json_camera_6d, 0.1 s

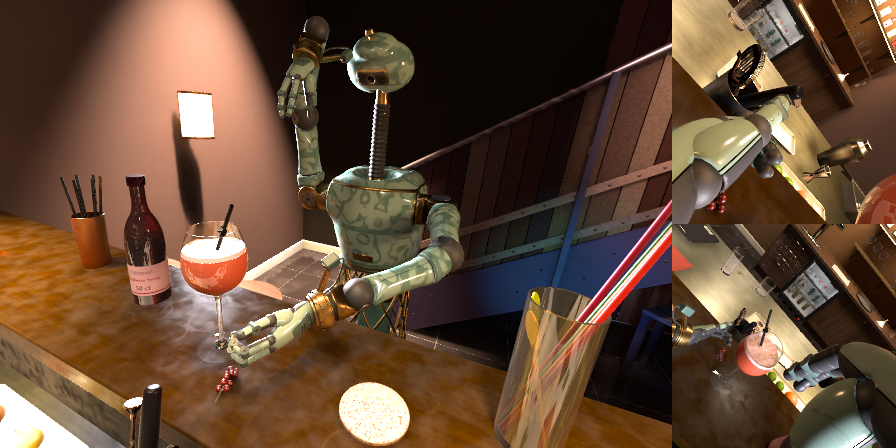R -77 -234 672, -5 95 31, -39 27 -88, 81, tips 13 -10 103, 18 89 104, 3 90 105. L -152 145 487, -98 -19 10, 20 -67 71, 0, tips 54 -80 67, 20 -68 88, 4 -71 93. Camera 388, 5 -95 -31
{"right": {"position": [-0.077, -0.234, 0.672], "rotation": [0.919, 0.164, -0.360, -0.393, 0.271, -0.879], "gripper": 0.081, "thumb": [0.013, -0.010, 0.103], "index": [0.018, 0.089, 0.104], "middle": [0.003, 0.090, 0.105]}, "left": {"position": [-0.152, 0.145, 0.487], "rotation": [0.066, -0.715, -0.696, 0.203, -0.674, 0.711], "gripper": 0.000, "thumb": [0.054, -0.080, 0.067], "index": [0.020, -0.068, 0.088], "middle": [0.004, -0.071, 0.093]}}

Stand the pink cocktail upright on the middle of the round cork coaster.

{"right": {"position": [-0.078, -0.234, 0.672], "rotation": [0.919, 0.163, -0.360, -0.392, 0.270, -0.879], "gripper": 0.081, "thumb": [0.013, -0.010, 0.103], "index": [0.018, 0.089, 0.104], "middle": [0.003, 0.090, 0.105]}, "left": {"position": [-0.189, 0.156, 0.501], "rotation": [0.140, -0.680, -0.720, 0.199, -0.692, 0.693], "gripper": 0.000, "thumb": [0.053, -0.081, 0.067], "index": [0.019, -0.068, 0.089], "middle": [0.004, -0.071, 0.093]}}
